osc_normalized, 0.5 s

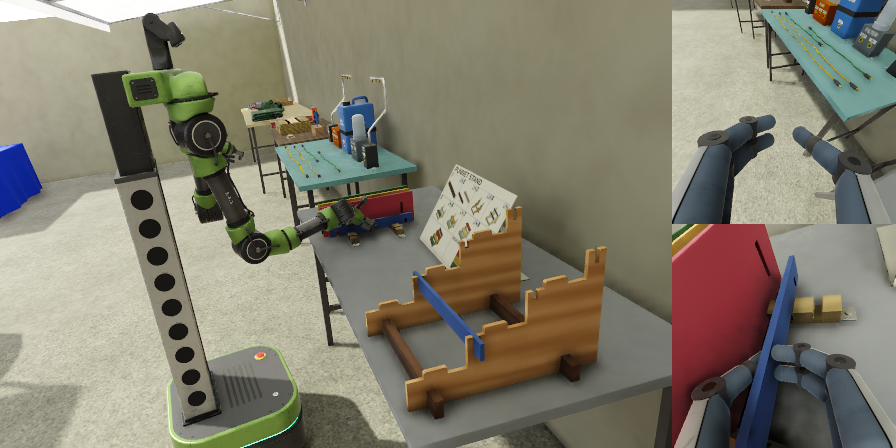R 663 -24 40, 76 20 -61, 10 -98 -20, 2, tips 0 -23 146, 12 -4 135, -12 -4 134. L 282 648 271, 44 69 -57, 85 -53 0, 19, tips 0 18 146, 12 -18 146, -12 -17 147. Base. Camera -17 -1588 692, 30 89 -35, 93 -36 -12

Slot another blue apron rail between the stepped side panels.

[-0.001, -0.006, 0.094, 0.000, 0.000, 0.000, 1.00, 0.000, 0.000, 0.000, 0.000, 0.000, 0.000, 0.000, 0.000, 0.000, 0.000, 0.000, 0.000, 0.000, 0.000, 0.000, 0.71, 0.000, 0.000, 0.000, 0.000, 0.000, 0.000, 0.000, 0.000, 0.000, 0.000, 0.000, 0.000]
